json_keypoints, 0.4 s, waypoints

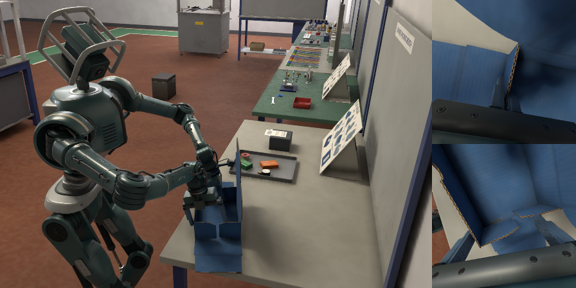R 476 -108 81, 24 5 -97, 97 -1 24, 110. L 506 130 24, 36 3 -93, 12 -99 1, 2. Base. Camera 631 -1226 903, -10 90 -42, 99 12 1
{"right": {"points": [446.2, -114.5, 197.5, 412.6, -108.1, 65.4, 538.6, -108.8, 97.3]}, "left": {"points": [462.4, 126.3, 135.4, 507.4, 119.3, 23.8, 504.7, 141.4, 23.6]}, "base": [0.0, 0.0, 0.000]}

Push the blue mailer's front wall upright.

{"right": {"points": [466.8, -111.8, 180.0, 420.2, -107.1, 51.9, 548.5, -107.2, 70.9]}, "left": {"points": [461.6, 126.6, 116.6, 503.7, 120.2, 3.9, 501.5, 140.1, 3.8]}}
